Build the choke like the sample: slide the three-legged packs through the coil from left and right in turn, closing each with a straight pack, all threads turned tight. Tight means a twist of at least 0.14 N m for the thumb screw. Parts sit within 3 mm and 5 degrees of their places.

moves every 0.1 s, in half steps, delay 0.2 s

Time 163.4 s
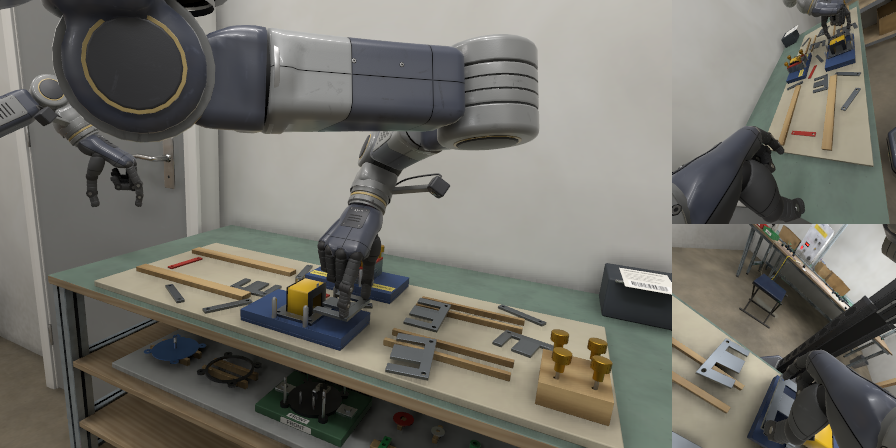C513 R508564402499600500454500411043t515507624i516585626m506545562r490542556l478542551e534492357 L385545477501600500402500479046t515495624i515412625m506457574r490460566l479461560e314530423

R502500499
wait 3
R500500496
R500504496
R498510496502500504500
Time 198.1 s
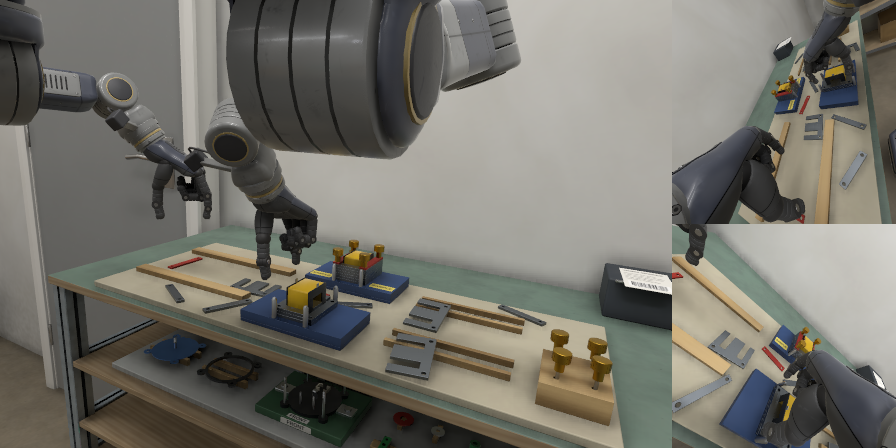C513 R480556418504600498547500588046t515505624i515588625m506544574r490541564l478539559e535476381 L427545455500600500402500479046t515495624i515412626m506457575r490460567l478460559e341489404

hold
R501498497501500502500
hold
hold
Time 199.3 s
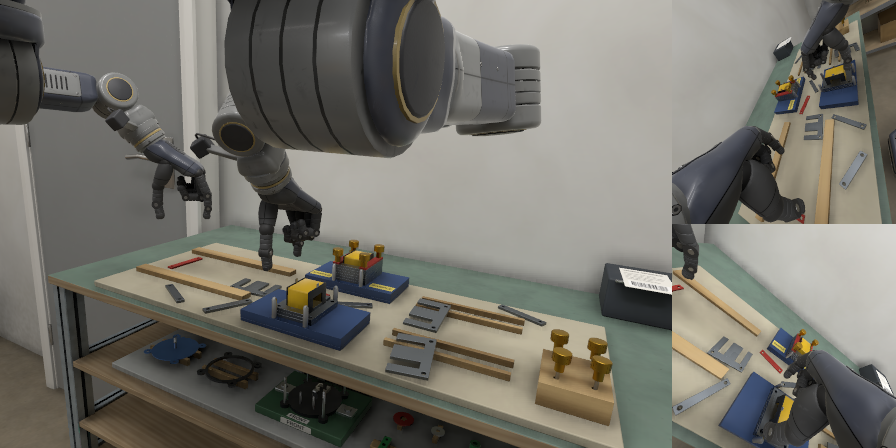C513 R480553418500600499547501588046t515505624i515588625m506544574r490541566l478539559e543490378 L427545455500600500402500479046t515495624i515412626m506457575r490460567l478460559e341488404

R516498496502478499500 L503506485500522500500
R528500497502464499500 L502514474500538500500
R537500497502446499500 L504520464502554499500
R547500495502430499500e581478405 L505526454500570500500e518530526
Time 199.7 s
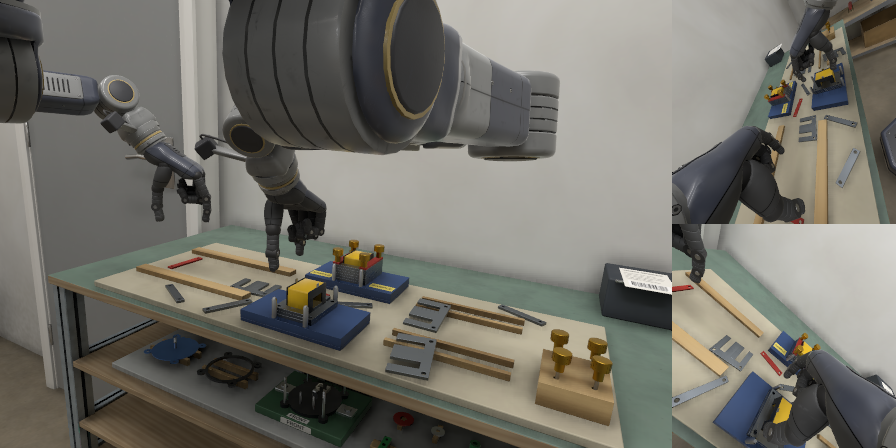C513 R482553418500600500536500593046t515505624i515588625m506544574r490541566l478539559e547497374 L428547453500600500400500492046t515495624i515412626m506457575r490460567l478460559e342491405

R554500494503422496500e578470391 L504530448500578500500e529522539
R554500494503422496500e559470398 L503528451500578500500e529522537
R547500495501426497500e538448419 L503526455500572500500e530518536
R541500496501436497500e518436445 L502522465500556500500e527510529
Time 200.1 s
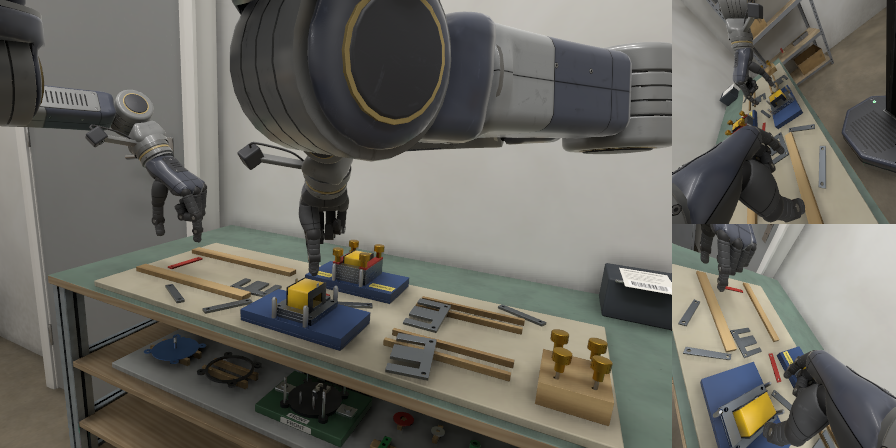C513 R493553417502600502483498599046t515505624i515588625m506544574r490541566l478539559e564493355 L428553443500600500410500544046t515495624i515412626m506457575r490460567l478460559e345498410

R538500498502446499500e510464463 L500516475501540502500
R536500499501450497500e513508468 L500512479501532502500
R538500498503446496500e511556474 L501508481500524500500
R539502497500440496500 L501506486500518500500
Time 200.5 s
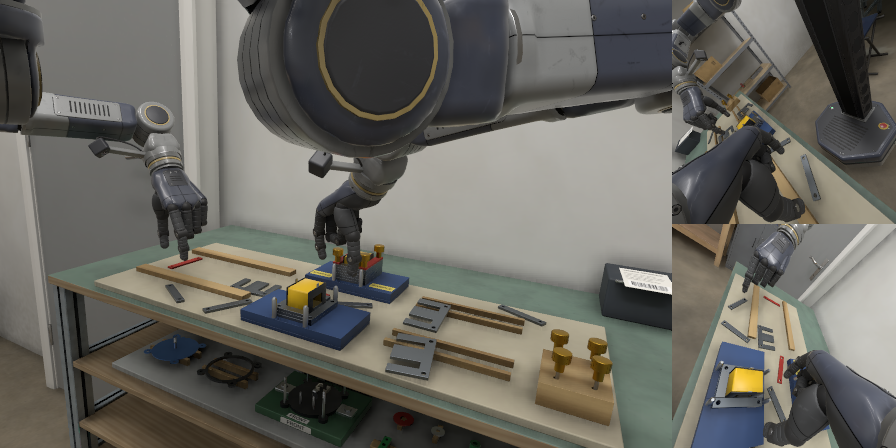C513 R502553417503600504440498580046t515505624i515588625m506544574r490541566l478539559e569482341 L429558436500600500435500576046t515495624i515412626m506457575r490460567l478460559e351500417

R541502496500434496500 L502504490500514500500
R546502496502426495500
R550502496501420493500e488526533
R554504496500416491500e483504550
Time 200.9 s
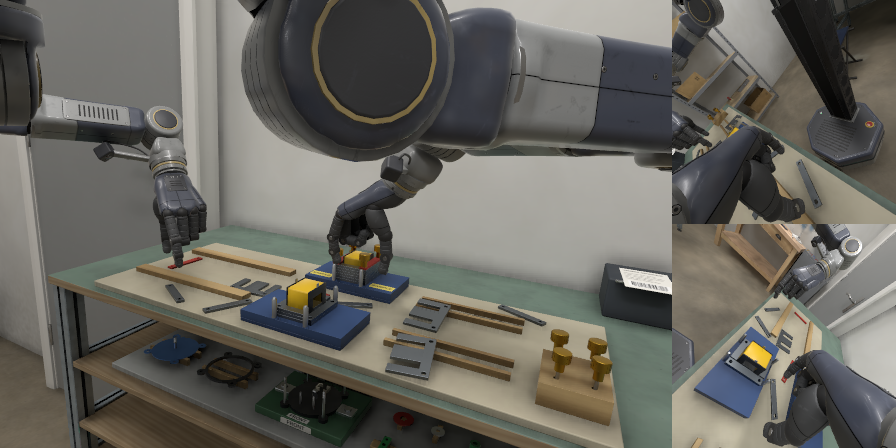C513 R511554417503600506410500544046t515505624i515588625m506544574r490541566l478539559e571495337 L429559434500600500445500584046t515495624i515412626m506457575r490460567l478460559e353501419

R555504498500414491500e478500557
R555506498499416489500e474492561
R554506496500416487500e470488563
R557508497500416487500e468484560
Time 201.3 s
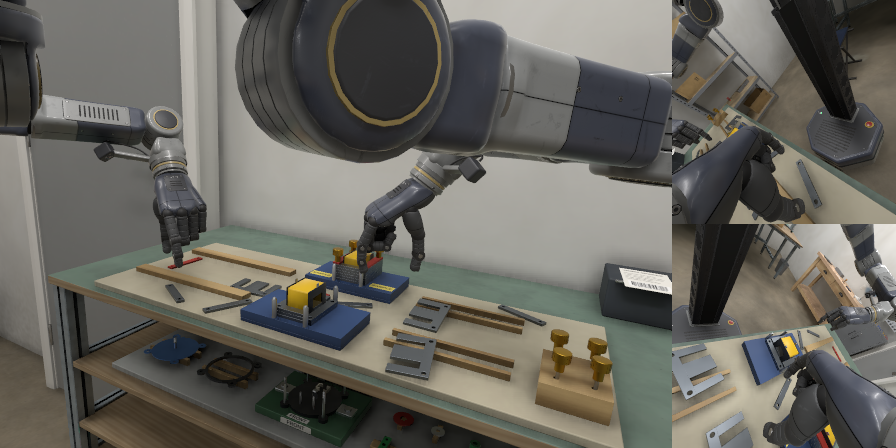C513 R524555417504600509402505482046t515505624i515588625m506544574r490541566l478539559e568499346 L429559434500600500445500584046t515495624i515412626m506457575r490460567l478460559e353501419

R555508498498418488500e467480558
R548508497498428488500e472482546
R538506498499444489500e480486531 Le504504503
R526502498500462491500
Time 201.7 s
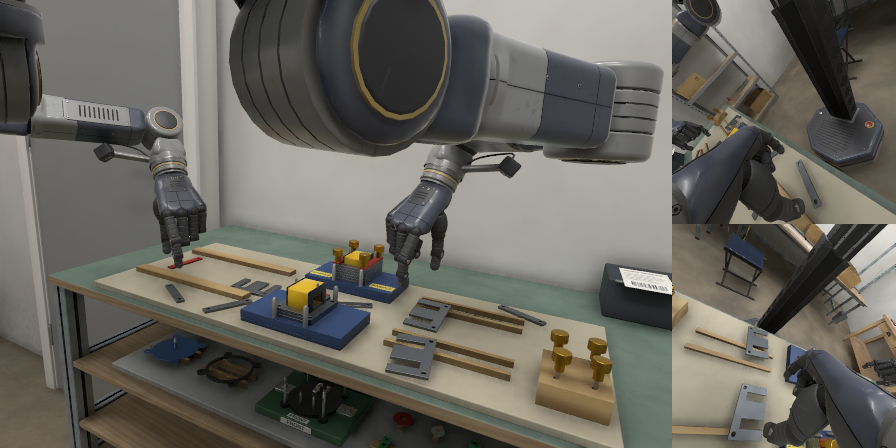C513 R536557417505599511431511428046t515505624i515588625m506544574r490541566l478539559e562495358 L429559434500600500445500584046t515495624i515412626m506457575r490460567l478460559e353501419

R516502496499476494500 L500498496
R508502498
hold
hold
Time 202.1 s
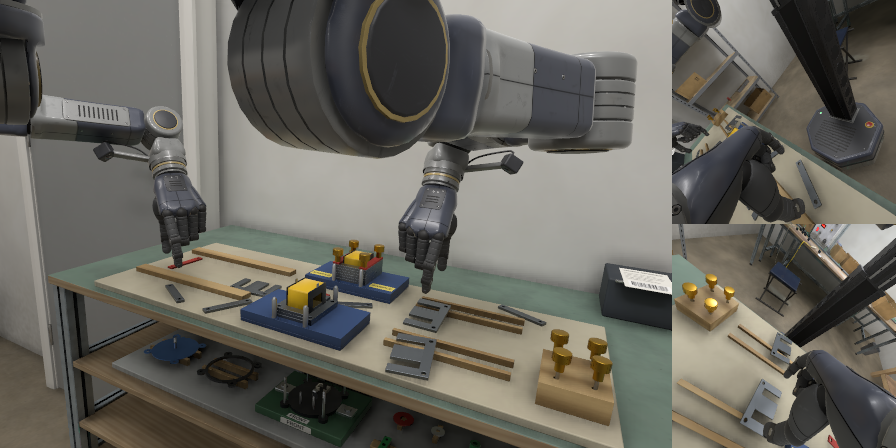C513 R541558417507599512453514413046t515505624i515588625m506544574r490541566l478539559e559493362 L429559434500600500445500584046t515495624i515412626m506457575r490460567l478460559e353501419

hold
hold
hold
R498500496
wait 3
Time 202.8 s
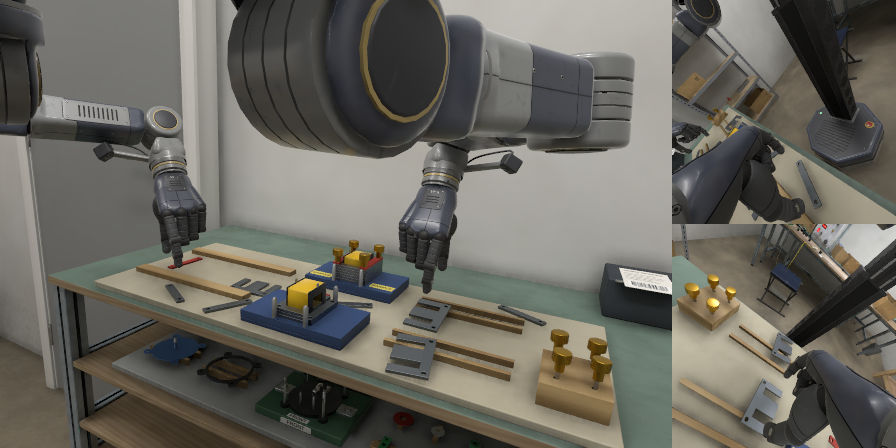C513 R541558417507599512453514413046t515505624i515588625m506544574r490541566l478539559e559493362 L429559434500600500445500584046t515495624i515412626m506457575r490460567l478460559e353501419

L499506498
L498514496
L497526495
L497536495e502514499
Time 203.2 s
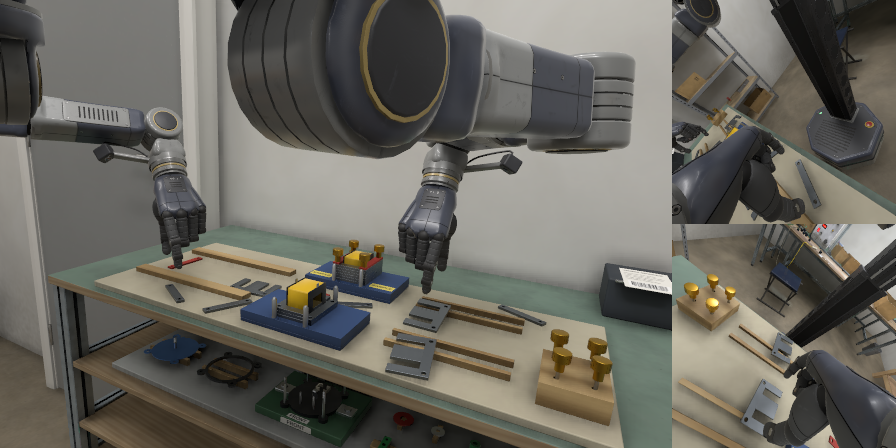C513 R541558417507599512452514413046t515505624i515588625m506544574r490541566l478539559e559493362 L429560434500600500445500584046t515495624i515412626m506457575r490460567l478460559e353502419

L498542496
L498544496
L498536496
L499524498
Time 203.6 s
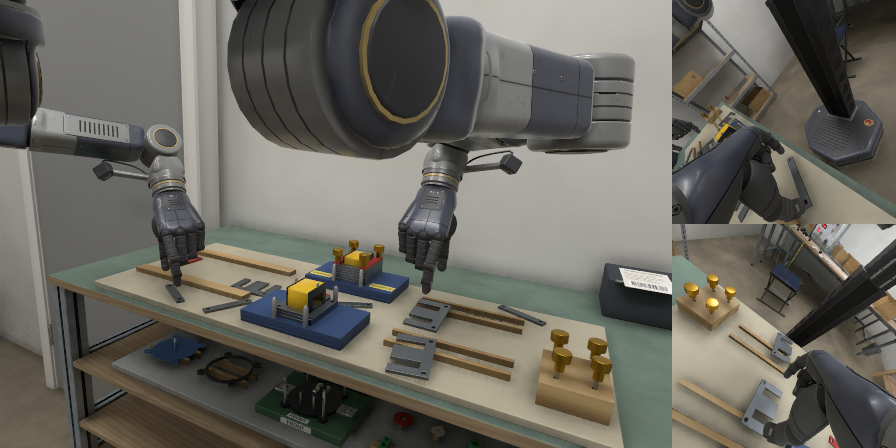C513 R541558417507599512452514413046t515505624i515588625m506544574r490541566l478539559e559493362 L428569434500600500445500584046t515495624i515412626m506457575r490460567l478460559e353505418

L501514497
L501508497
L501506497
L499506498
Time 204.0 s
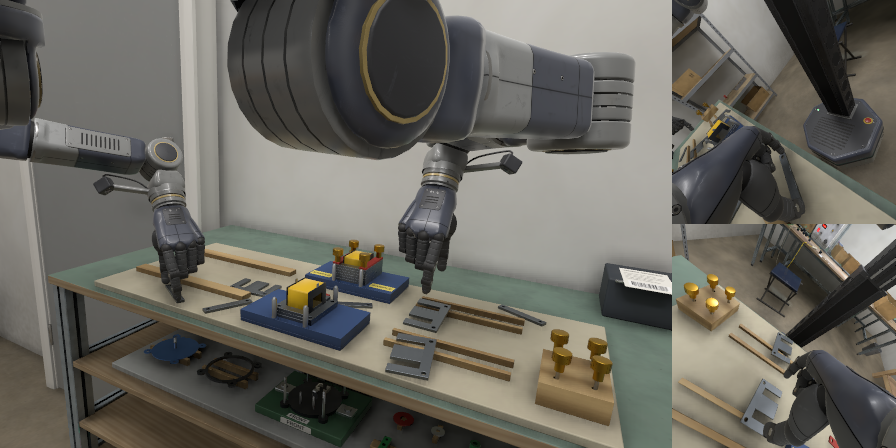C513 R541558417507599512452514413046t515505624i515588625m506544574r490541566l478539559e559493362 L428574433500600500445500584046t515495624i515412626m506457575r490460567l478460559e354509418

Lt500499500
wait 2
Lt500495500i500505500
hold
Lt500495500
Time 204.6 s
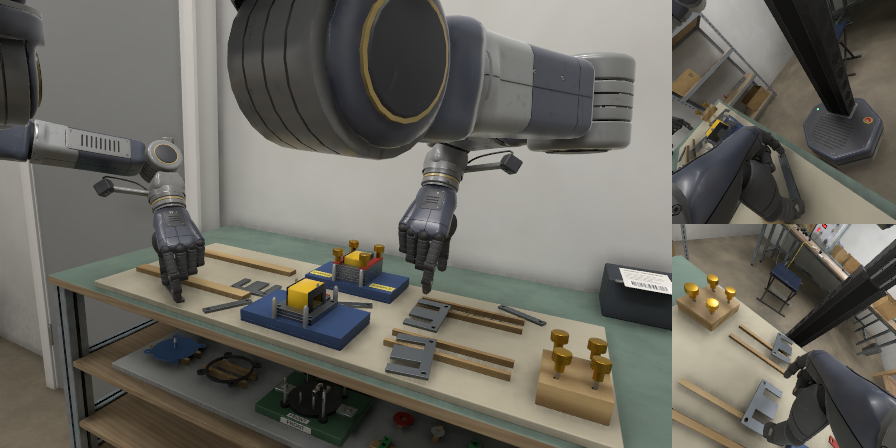C513 R541558417507599512452514413046t515505624i515588625m506544574r490541566l478539559e559493362 L428574433500600500445500584045t515494624i515412625m506457575r490460567l478460559e354509418

Lt500495500i500505500
Lt500495500i500505500
Lt500495500i500505500
Lm500500499r500500499
Lt501487500i501513500m500500497r500500497l501500498
Lt502479498i502520498
Lt502478498i502522498m500500497r500500497l501500497
Lm500500497r500500497
Lt501478498m500500497r500500497l500500498
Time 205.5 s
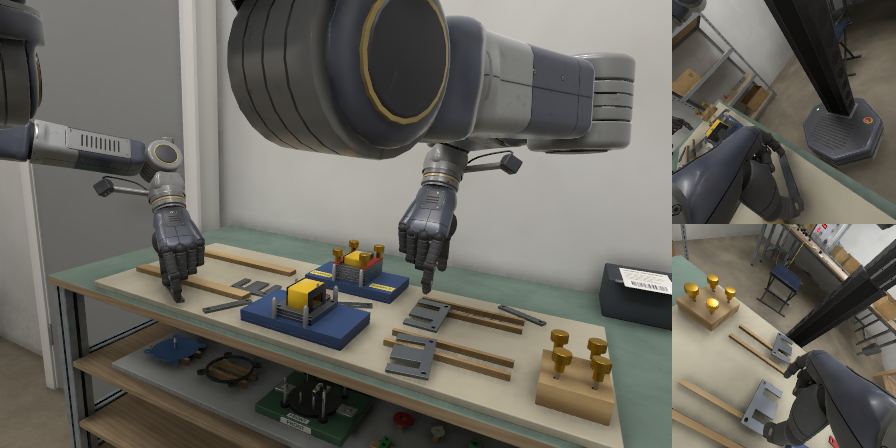C513 R541558417507599512452514413046t515505624i515588625m506544574r490541566l478539559e559493362 L428574433500600500445500584042t515492624i515414625m506457572r490460564l479460558e354509418

L499500498m500500497r500500497l500500498
L499496498
L499490498m500500497r500499497l500499498e503490505
L501484497
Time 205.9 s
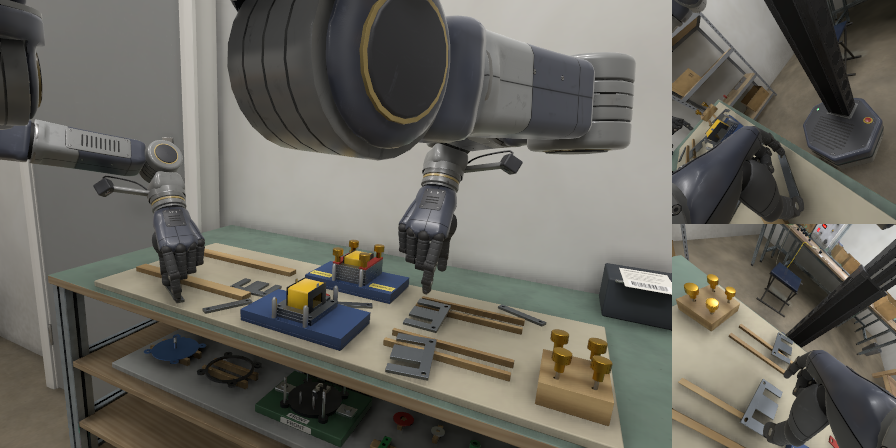C513 R541558417507599512452514413046t515505624i515588625m506544574r490541566l478539559e559493362 L428574433500600500445500584042t515492624i515414625m506456568r490460560l479460555e354509418

L509476495500494500500m500500497r500499498l500499498
L522468491501484502500
L536458483501470502500m500499498r500499498l500499498
L551450477501458502500e496478502
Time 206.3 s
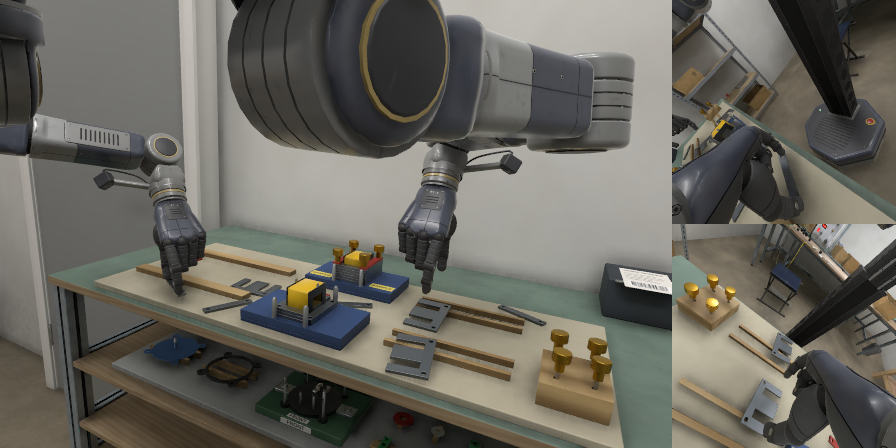C513 R541558417507599512452514413046t515505624i515588625m506544574r490541566l478539559e559493362 L430570433500600500442500582042t515493624i516415625m506456565r490459558l478459553e354507418

L563448474501450502500e498472505
L571450472503444501500m500499499r499498499e502470508
L573454471503440501500e507460514
L573460471504440503500e520450525
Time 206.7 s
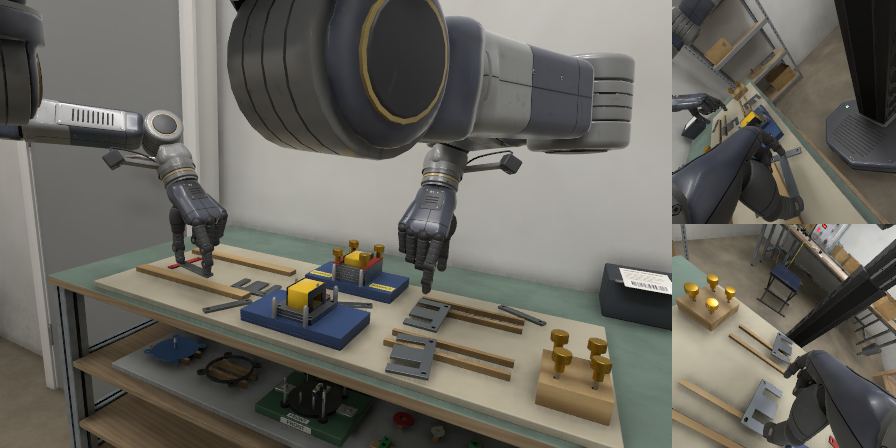C513 R541558417507599512452514413046t515505624i515588625m506544574r490541566l478539559e559493362 L442560429498600501418498558043t515493624i516415626m506455563r490458556l478458551e352503418

L573468471504442503500e532446535
L567476473504444500500e545438537
L563482474504448500500e555444541
L562484472503450501500e567482546
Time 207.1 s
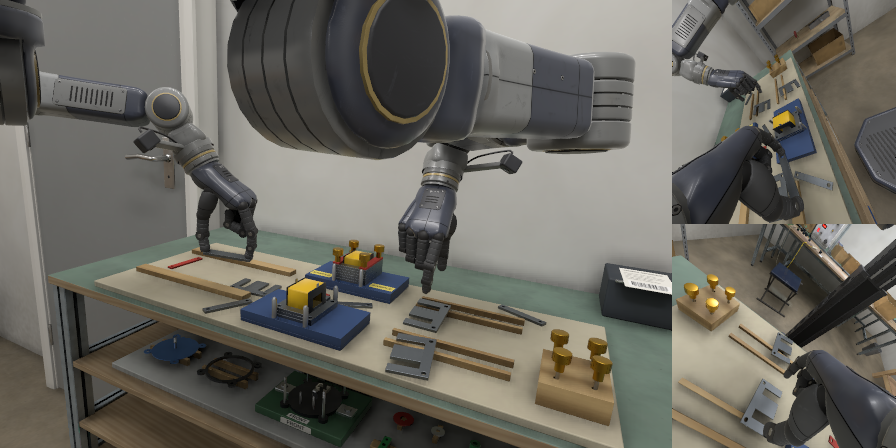C513 R541558417507599512452514413046t515505624i515588625m506544574r490541566l478539559e559493362 L458552423495600502402495517043t515493624i516415626m506455563r490457556l478458551e357492423

L562488472502450499500e577528548
L566492474504444500500e602542552
L572494473504438500500
L579500470506436499500
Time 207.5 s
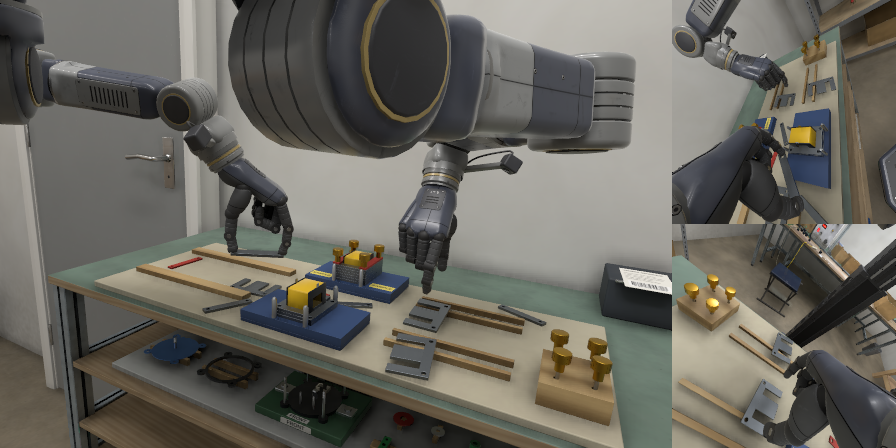C513 R541558417507599512452514413046t515505624i515588625m506544574r490541566l478539559e559493362 L472549417494600503403494478043t515493624i516415626m506455563r490457556l478458551e372487433

L581508469507436501500
L578520468507436501500e677516497
L574534470507438501500e668508475
L561544474506448499500e634514463
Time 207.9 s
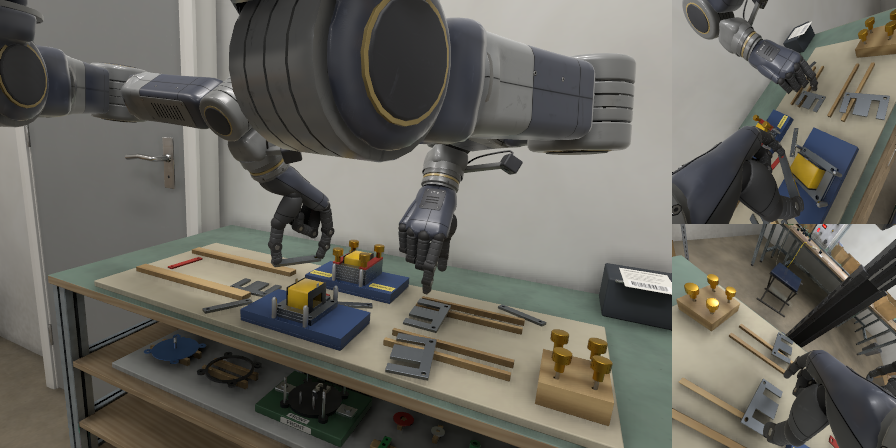C513 R541558417507599512452514413046t515505624i515588625m506544574r490541566l478539559e559493362 L489550411492600503424496435043t515493624i516415626m506455563r490457556l478458551e406492441

L542550480506464499500e589530467
L523548488504478498500e552530475
L508536494
L501518497500498500500
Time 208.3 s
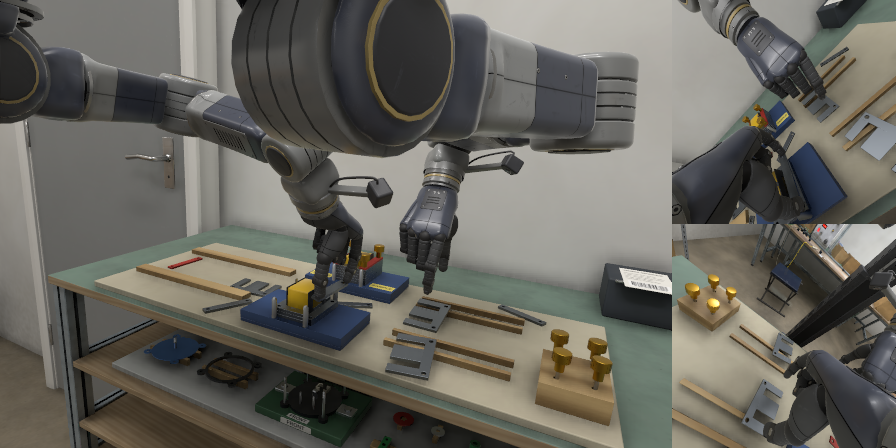C513 R541558416507599512452514413046t515505624i515588625m506544574r490541566l478539559e559493362 L501561406491599505451500413043t515493624i516415626m506455563r490457556l478458551e436496435

L499506498
hold
hold
hold
hold
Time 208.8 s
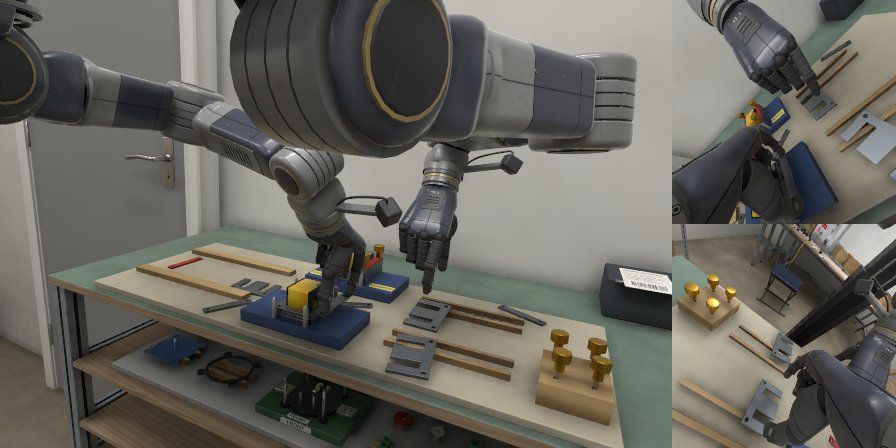C513 R541558417507599512452514413046t515505624i515588625m506544574r490541566l478539559e559493362 L502564406491599505453500412043t515493624i516415626m506455563r490457556l478458551e439499433

L496498500
L494498501
hold
hold
hold
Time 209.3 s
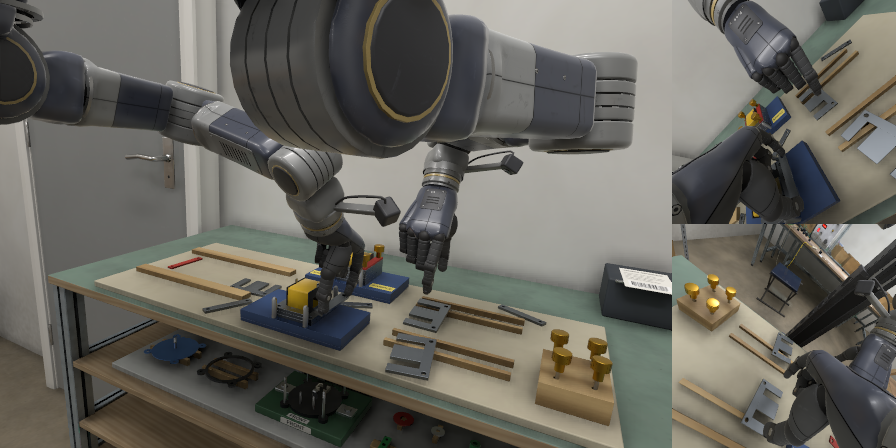C513 R541558417507599512452514413046t515505624i515588625m506544574r490541566l478539559e559493362 L502564406491599505453500412043t515493624i516415626m506455563r490457556l478458551e439499433

L496500500
L494504501
R499504498 L491506505
R503512496 L488508507
R506524494 L485508506500498500500
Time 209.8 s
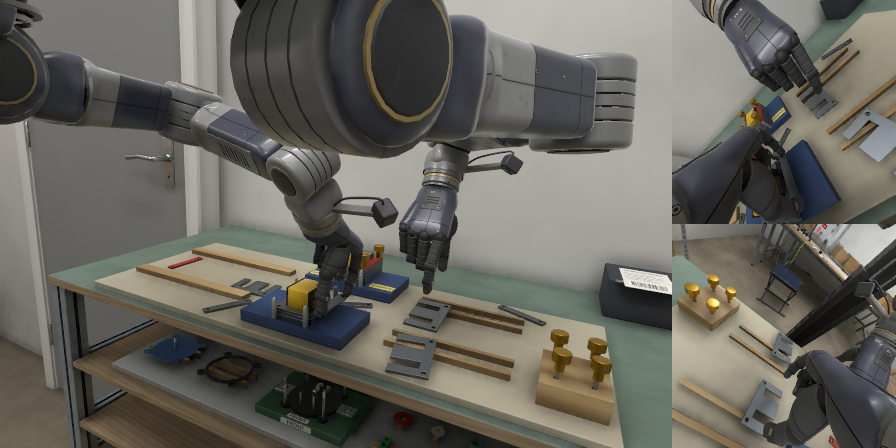C513 R541558417507599512452514413046t515505624i515588625m506544574r490541566l478539559e559493362 L501565406491599505453500412043t515493624i516415626m506455563r490457556l478458551e438500433

R508536494 L487506505
R509544495 L491502505
R508544498 L494500501
R503534501e492516506 L497500499t501484499i501515499m500501502r500501502l500501501
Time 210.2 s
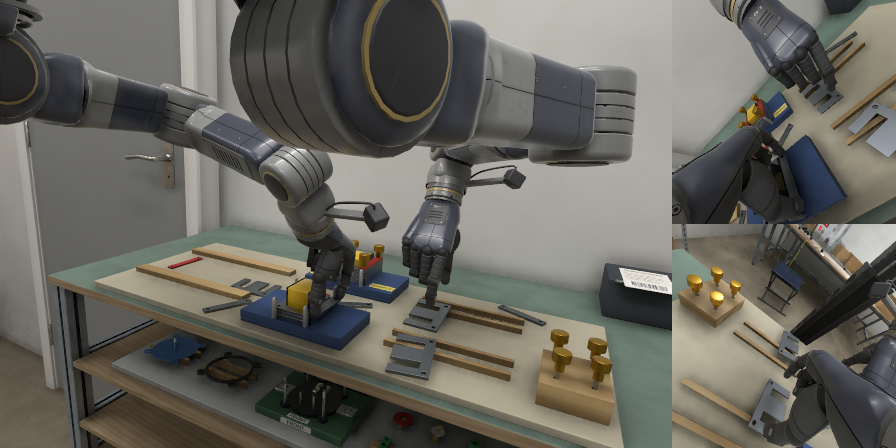C513 R543565416507599512452514413046t515505624i515588625m506544574r490541566l478539559e559496362 L499567408491599505454500411043t515493624i516415626m506455563r490457556l478458551e435501434

R498522501e493506508 Lt501495500i500504500m500502507r500502506l501501503
R498514501 Lt500502500i499497500m500500508r500501506l501503506
R500508500 Lt500503500i500496500m500500509r500501507l501502507
R500506500 L499498498t499504500i499495500
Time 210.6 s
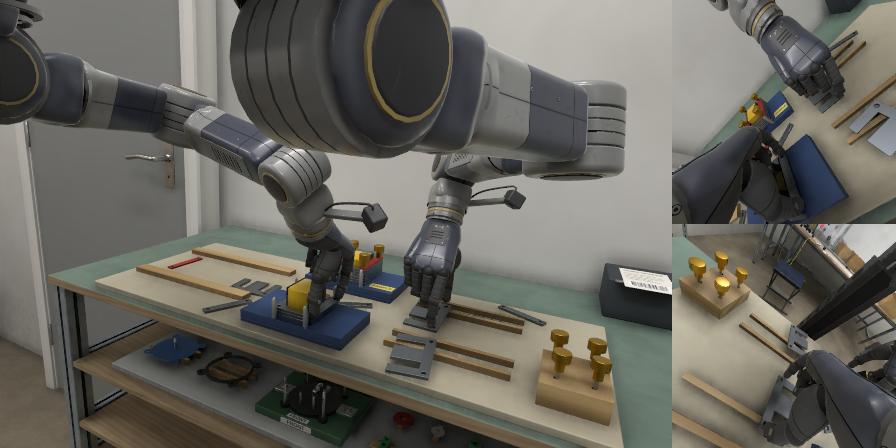C513 R544572416507599512452514413046t515505624i515588625m506544574r490541566l478539559e558500363 L498567408491599505454500411042t515493624i516415625m506456567r490459560l478459553e435501435

R499504498 L501496497t500502500r500501503l500500502
R497502499 L506496494504500507500i500497500l500500501
Rt500505500i500494500 L511498492507500512500i500499500
L515500490508500516500i500501500e545490478
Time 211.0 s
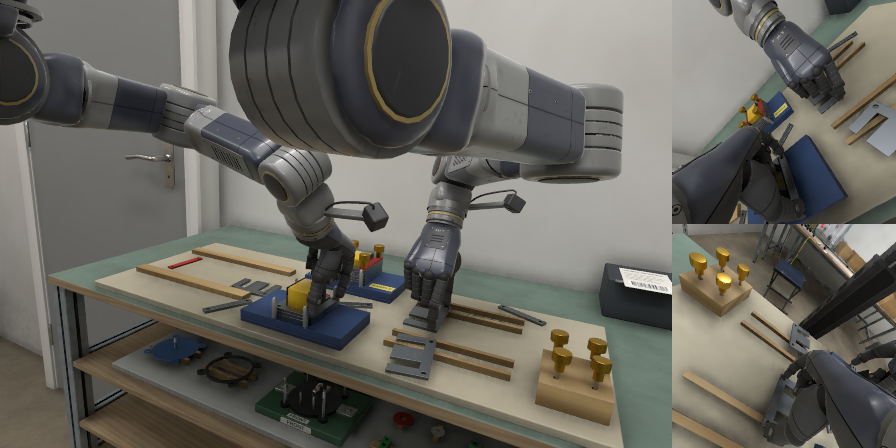C513 R544573416507599512452514413046t515505624i515588625m506544574r490541566l478539559e557501363 L499566408490599505454500411048t515496624i515410626m506456574r490460565l478461559e435501435

Rt500505500i500494500 L515500490508502516500t500496500i500503500e544490477
Rt500501500i500498500 L508502494t500495500i500504500e526496484
Rt500508500i500491500m500500499r500500499 L501504497501500502500i500504500
Rt501516499i501483499m500500497r500500497l501500498 L497506499t500496500i500504500
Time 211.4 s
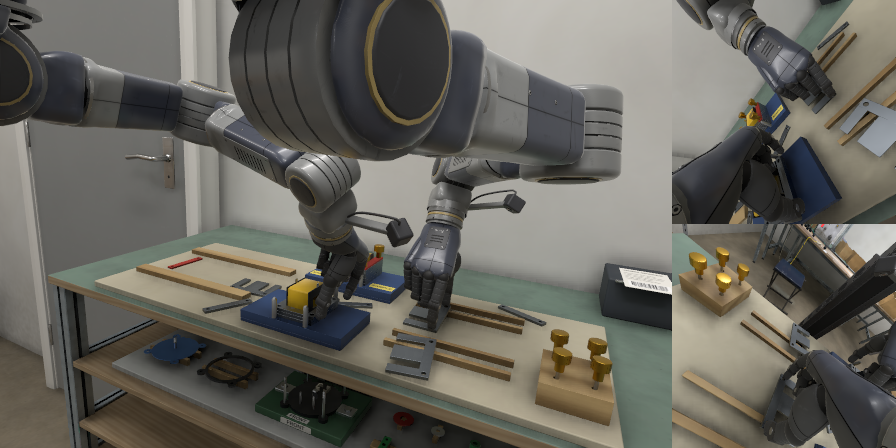C513 R544573416507599512452514413043t515507624i515586625m506544574r490541566l478539559e557501363 L502566406479597511453500412045t515494624i515411626m506456574r490460566l478461559e444499430

Rt501523498i502477498 L496506500t500497500i500504500
Rm500500497r500500497l501500497 L495504503t500499500i500501500
Rm500500497r500500497 L491500505t500494500i500506500m500500499l501500499
Rm500500497l500500498 L488500504t500499500i500502500m500501500l501500500
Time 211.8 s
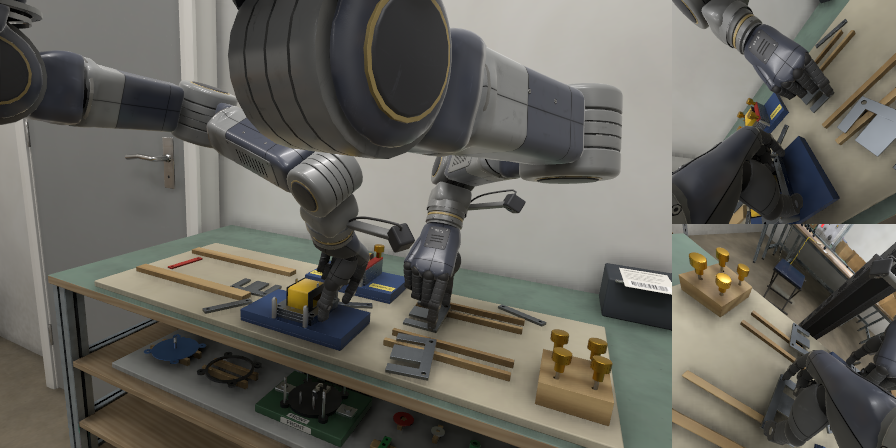C513 R544573416507599512453514413043t515507624i515585625m506544572r491541563l479539557e557501363 L502568406479597511453500412038t515489624i515416626m506456574r490460566l478461559e445499430

Rm500500497r499500497l500500498 L488500504t500494500i500507500m500500499
L492498502t500502500i500499500m500500501
Rm500500497r500501497l500501498 L496498500
R499498498
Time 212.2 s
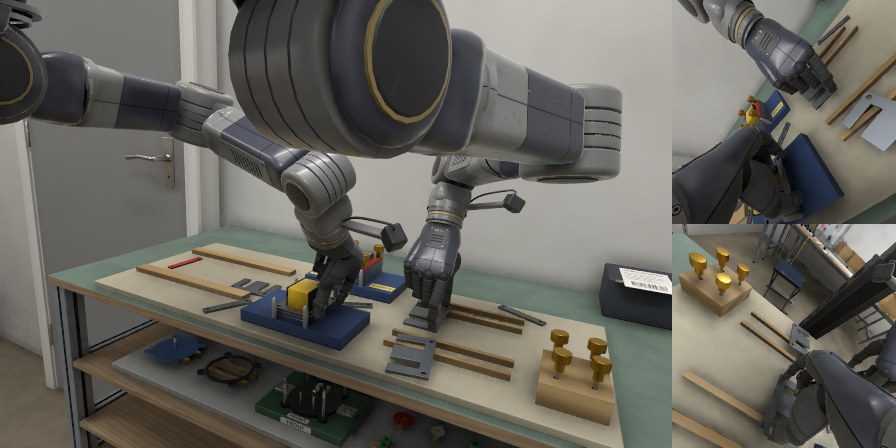C513 R544573416507599512452514413043t515507624i515585625m506544568r490541560l479539555e557501363 L500568407479597511453500412031t515485624i515422626m506456574r490460566l479461559e443500431

R499494498m500500497r500501498l500501498 Lt500504500i500496500
R496486497 L502496499t500507500i500493500m500500499
R495478496 L504492495501500497500
R495474496m500501498r500501499l500501499 L505482493498500492500
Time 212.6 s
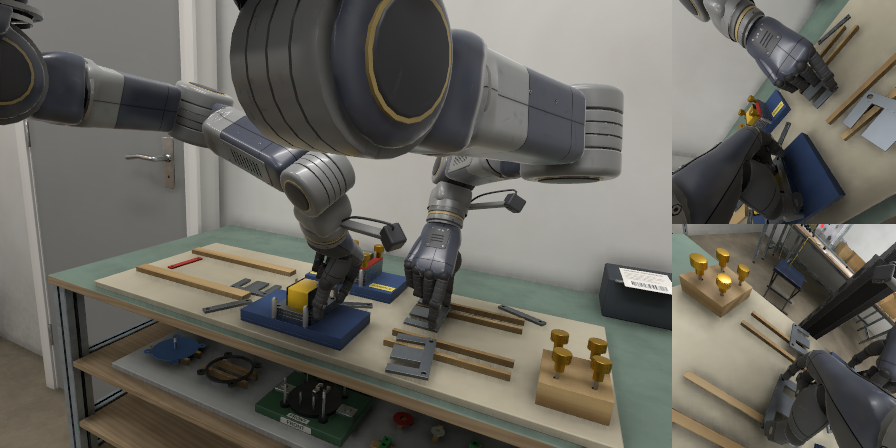C513 R544573416507599512452514413043t515507624i515585625m506544564r490541557l478541552e557501363 L500568407479597511453500412038t515489624i515417626m506456575r490460566l479461559e443500431

R496472497 L505470493493500488500
R499472498 L499458498491500482500
R497474499 L493452504489500479500e454482524
R496480500 L491456505490500481500
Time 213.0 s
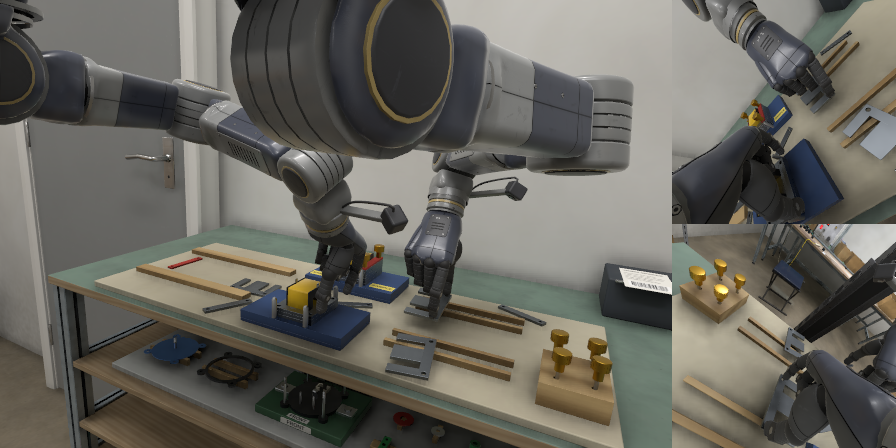C513 R544567416507599512452514413043t515507624i515585625m506545562r490542556l478542551e558499362 L501563406485599508453500412045t515494624i515412626m506456574r490460566l479461559e442499432

R497486499 L490466503493500486500
L491476500495500491500
L496486500497500495500
L497494499
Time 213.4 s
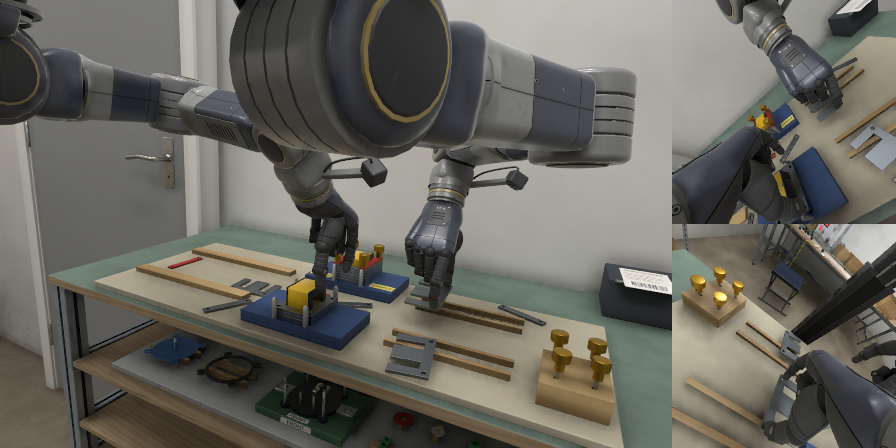C513 R544564416507599512452514413043t515507624i515585625m506545562r490542556l478542551e559497362 L500554407498600501453500412045t515494624i515412626m506456574r490460566l479461559e433496436

hold
hold
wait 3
R496498500
hold
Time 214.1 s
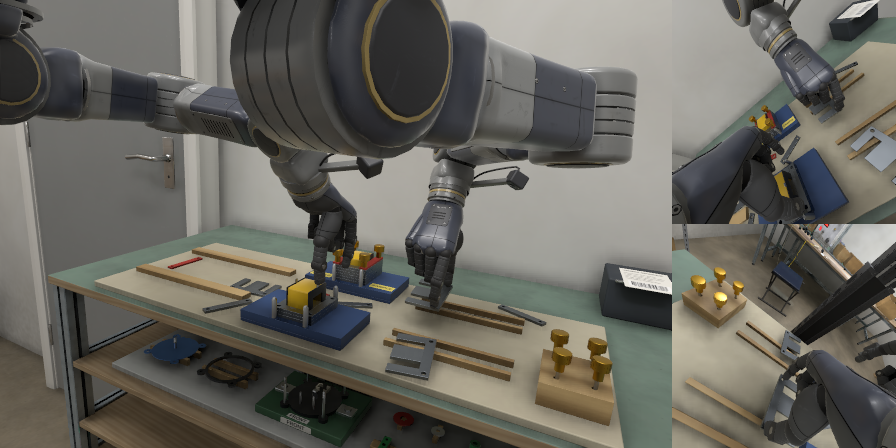C513 R544564416507599512452514413043t515507624i515585625m506545562r490542556l478542551e559497362 L500553407500600500453500412045t515494624i515412626m506456574r490460566l479461559e431496437

hold
hold
R490492494 L488498502499502498500
R481486490499498503500 L474498507499506498500
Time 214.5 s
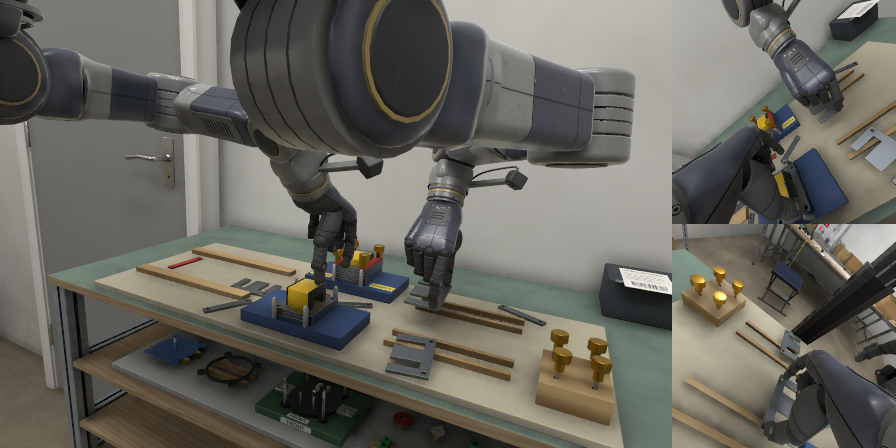C513 R543564416507599512452514413043t515507624i515585625m506545562r490542556l478542551e559497362 L500553407500600500453500412045t515494624i515412626m506456574r490460566l479461559e431496437

R466478486496498502500e501486502 L456496514500514500500e437490517
R447474481495500503500 L435496523500520500500e407482522
R427474473493500504500 L412500531500526500500e367482518
R412478467491500505500 L396504534500530500500e335484504
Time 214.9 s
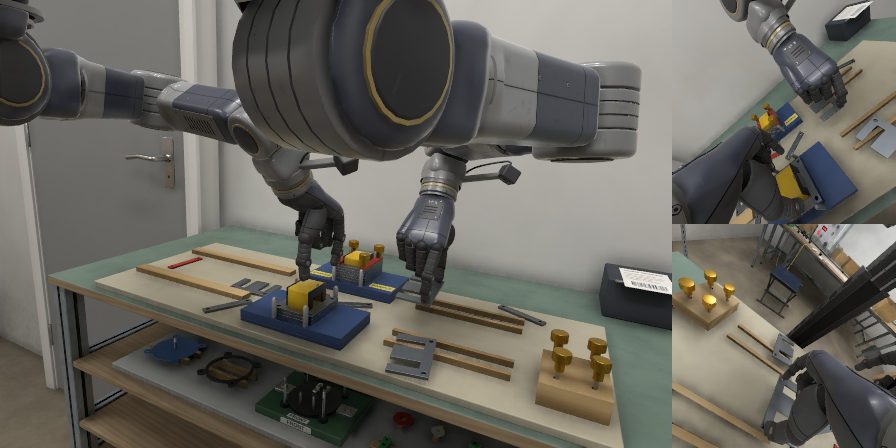C513 R538561414506599510453512412043t515507624i515585625m506545562r490542556l478542551e559495361 L493553410500600500446500416045t515494624i515412626m506456574r490460566l479461559e423495439

R404488465491500505500 L393510536500532500500e318484481
R407500465491500505500 L394518535500532500500e317484454
R426512471492500506500 L410520531500526500500e345480442
R445522477494500506500 L431520523500520500500e386480443
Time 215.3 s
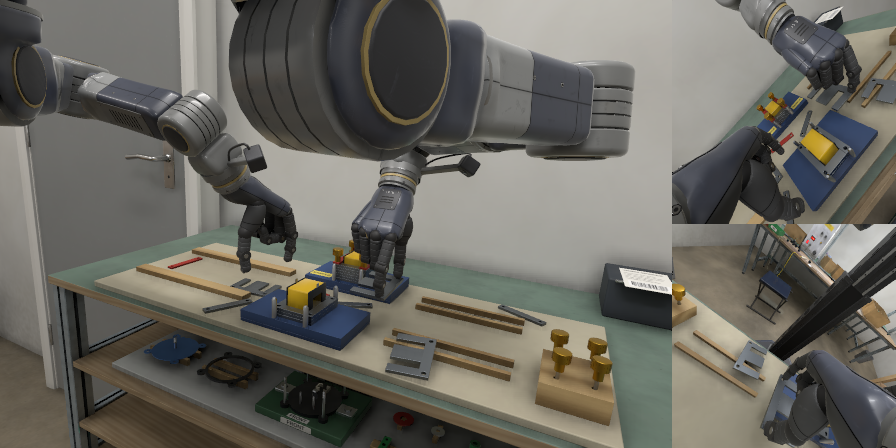C513 R518558407503600504453505412043t515507624i515585625m506545562r490542556l478542551e559495362 L471555418500600500428500430045t515494624i515412626m506456574r490460566l479461559e389491439

R469524485 L456516514500514500500e432484457
R489518492 L475510509500508500500e464490474
R498510496 L488504504e487494489
hold
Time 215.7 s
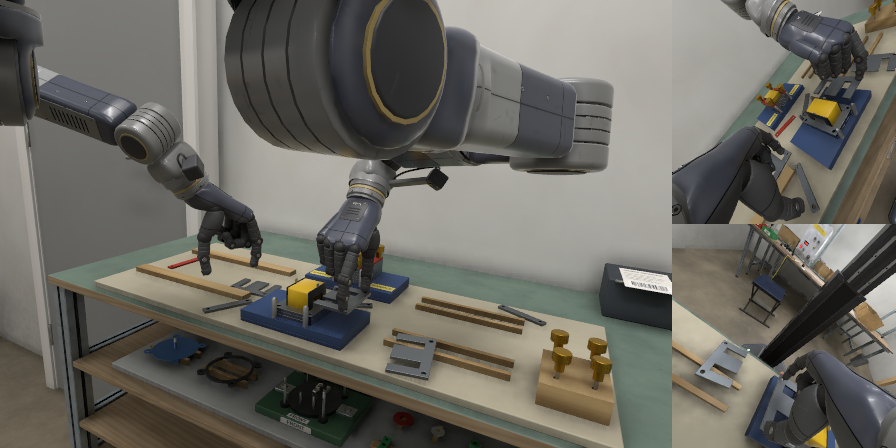C513 R508562402501600500453500412043t515507624i515585625m506545562r490542556l478542551e556499365 L457559423500600500419500441045t515494624i515412626m506456574r490460566l479461559e363487428

hold
L501500497
hold
hold
R502498499
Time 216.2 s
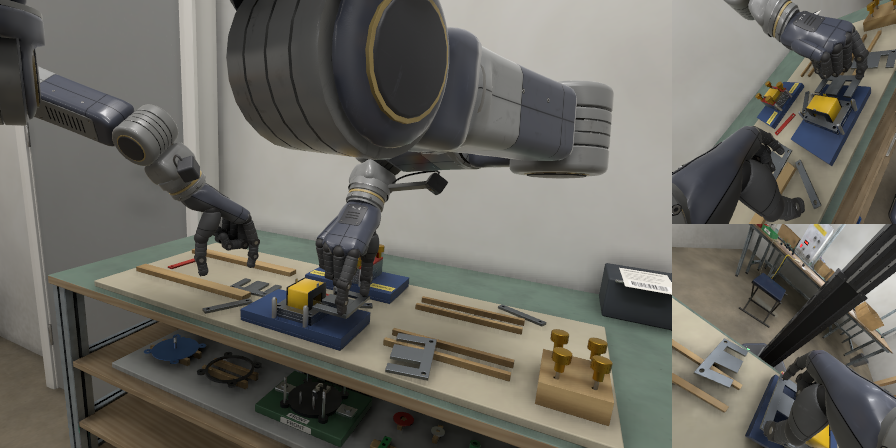C513 R508563402500600500453500412043t515507624i515585625m506545562r490542556l478542551e556500365 L456559423500600500419500442045t515494624i515412626m506456574r490460566l479461559e361486426

L503500496
R501498497
hold
hold
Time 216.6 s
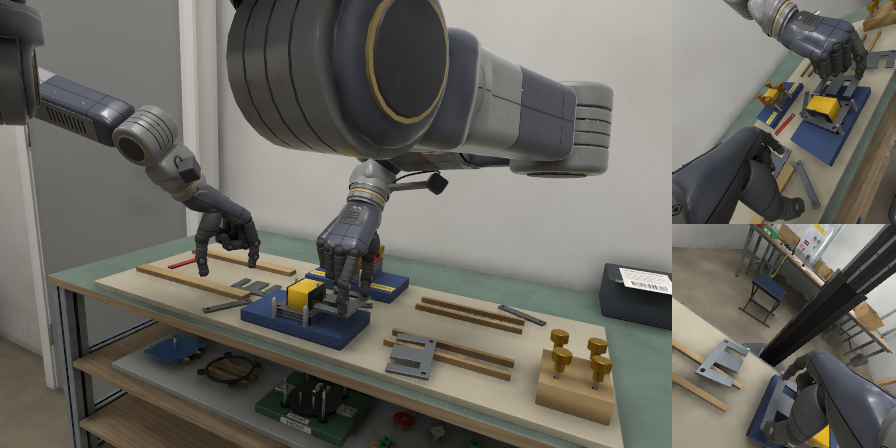C513 R508563403500600500453500412043t515507624i515585625m506545562r490542556l478542551e556500365 L457559423500600500419500442045t515494624i515412626m506456574r490460566l479461559e361487426

R501502497
R500504496
R496506497
R489506501499502503500
R487504505
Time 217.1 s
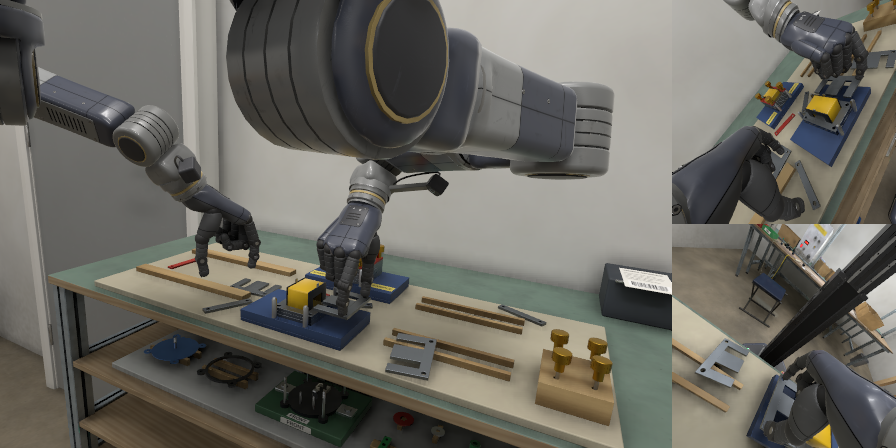C513 R508564402500600500453500412043t515507624i515585625m506545562r490542556l478542551e556500365 L457559423500600500419500442045t515494624i515412626m506456574r490460566l479461559e361487426

R483500507
R483500507
R483500507502500499500
R483498507
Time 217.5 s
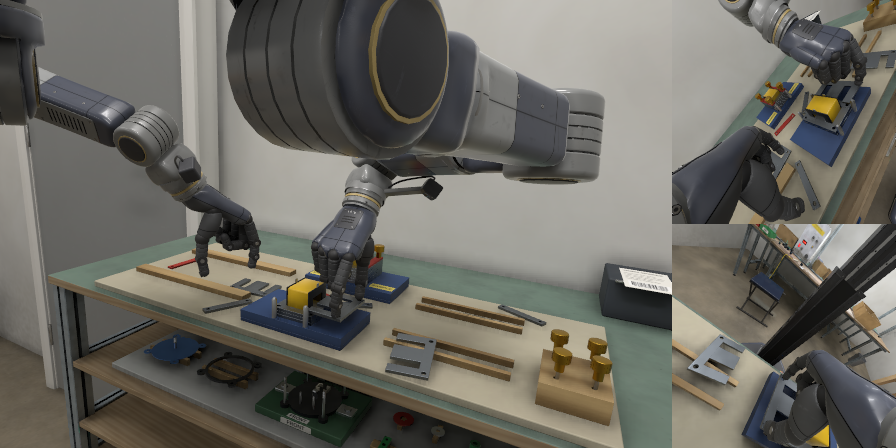C513 R505565404499600500452499412043t515507624i515585626m506545562r490542556l478542551e554502366 L457559423500600500419500442045t515494624i515412626m506456574r490460566l479461559e361487426

R483498507
R483500507
R485500506
R490500503 L501504497
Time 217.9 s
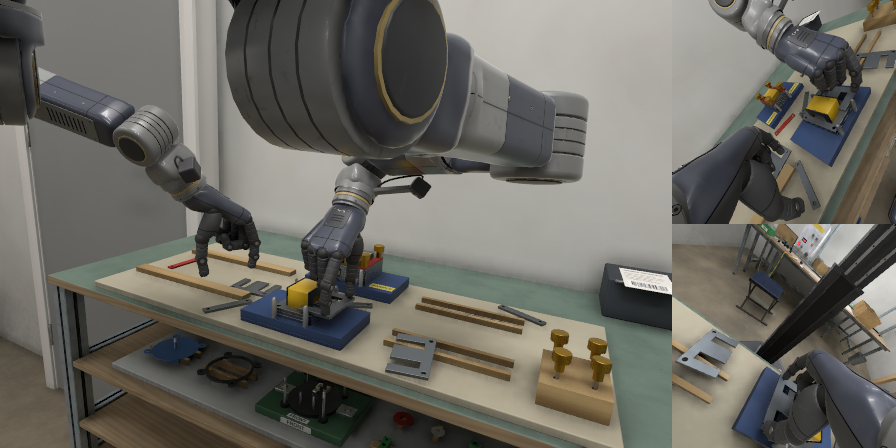C513 R501565406500600500452500412043t515507624i515585626m506545562r490542556l478542551e552502369 L457559423500600500419500442045t515494624i515412626m506456574r490460566l479461559e361487426

R494502501t501522498r499501500 L503512496
Rt501516499i501484499m500500503r500500502l500499501 L503526496
R499498498t500506500i500496500m500498507r500499504l501498505 L502538495
R499498498t500498500i500503500m500499507r500499506 L502542495
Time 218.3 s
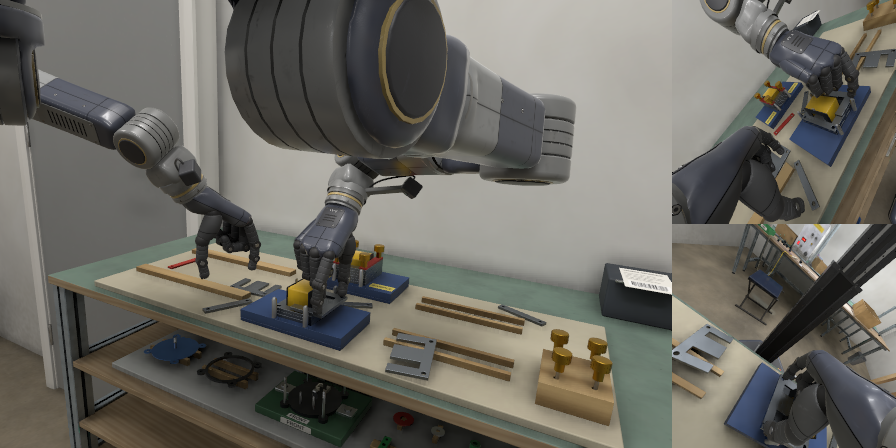C513 R499566407500600500452500412043t515507624i515585626m506545562r490543556l478542551e550503371 L457561423500600500419500442045t515494624i515412626m506456574r490460566l479461559e361488427

Rt500497500i499505500m500500506r500499504l501499506 L502544495
R501498497t500496500m500500506 L501536497e503528501
R504496495501500502500t500498500r500500502l500500502 L499522498
R515496490507500512500r500500502l500500502e524500476 L501512497
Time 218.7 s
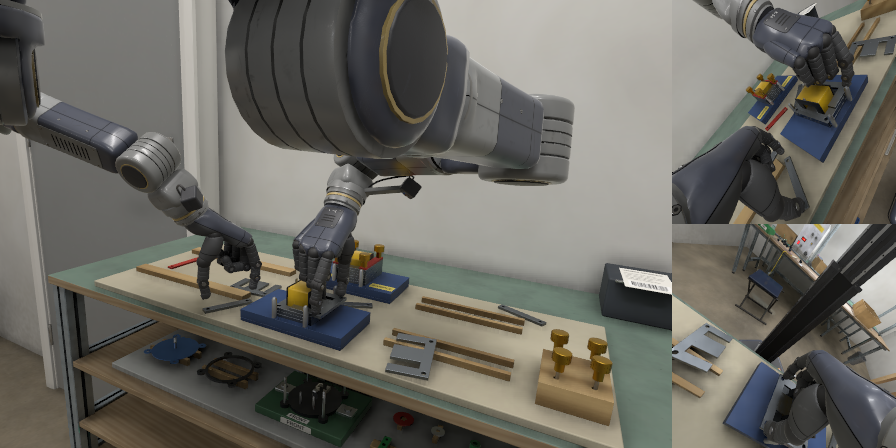C513 R499565407499600500452500412045t515506624i515587626m506544570r490541562l479539557e550503371 L457570422500600500419500442045t515494624i515412626m506456574r490460566l479461559e362498427

R522498486512498523500r500500502l500500501e536508461 L501510497
R527500483514498527500 L501508497
R526502484513498525500t500504500i500497500r500499502 L501504497
R516504492508498516500t500505500i500496500 L499504498
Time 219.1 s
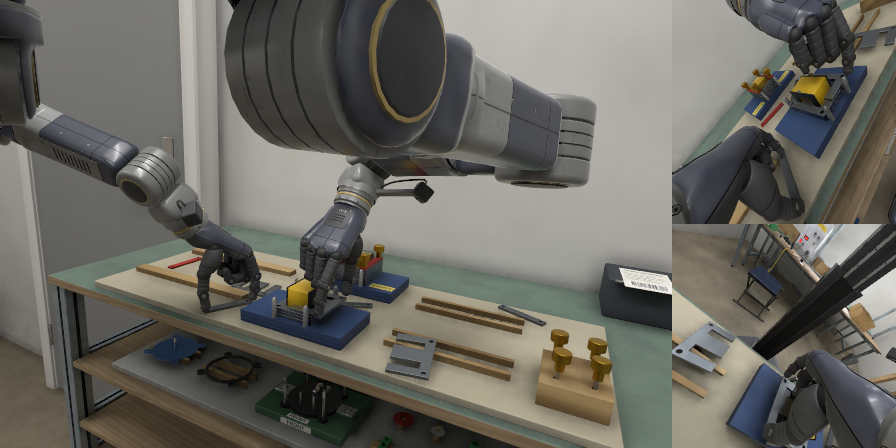C513 R501565406491599505453500412048t515504624i515590626m506543574r490541564l479539560e555503366 L457574422500600500419500442045t515494624i515412626m506456574r490460566l479461559e362501427

R504506498t500505500 Lt500495500i500503500
R500504500t500504500i500496500 Lt500494500i500504500
R497504499t500503500i500496500
R496504500t500499500i501500500 Lt500495500i500505500
